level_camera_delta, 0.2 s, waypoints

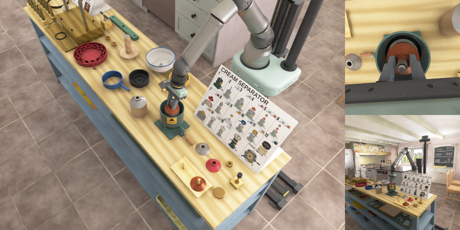R -2 1073 880, -20 97 -16, -62 0 78, 27. Base. Camera 2049, 0 80 60, 100 0 0

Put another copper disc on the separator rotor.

R500506500500500500473 B500500500
